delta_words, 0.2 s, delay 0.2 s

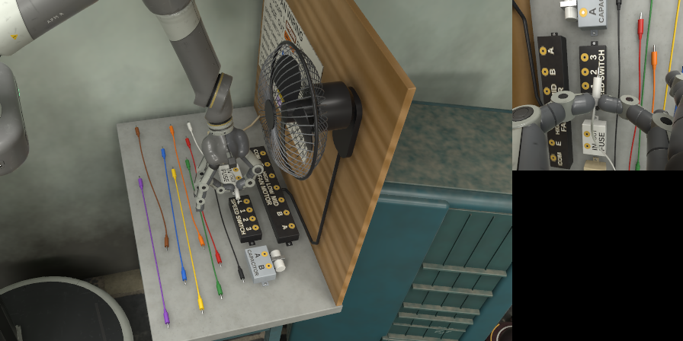R 23 1087 954, 22 95 -20, -96 18 -21, 3, tips 0 -16 158, 30 95 176, 0 11 161, -30 95 176. Base. Camera 1211, 5 73 68, 100 -7 0

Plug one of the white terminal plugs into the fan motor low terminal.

R right 50 up 12 away 41 tipaway 22 cw 16 tipright 6 close 3t500515490i500500500m500477484r500500500 B500500500
